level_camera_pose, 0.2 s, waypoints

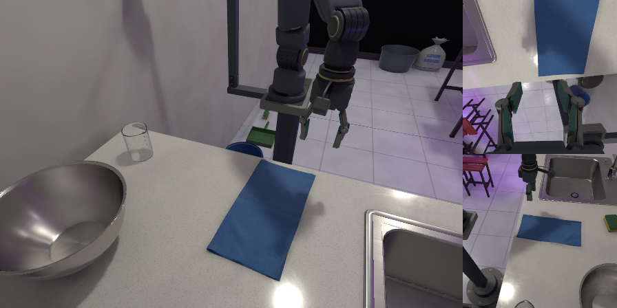R 195 338 472, 0 100 -1, -89 1 45, 60. Camera 1413, -1 63 77, 100 1 0
R549585368500600499411501545060

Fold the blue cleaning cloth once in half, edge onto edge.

hold
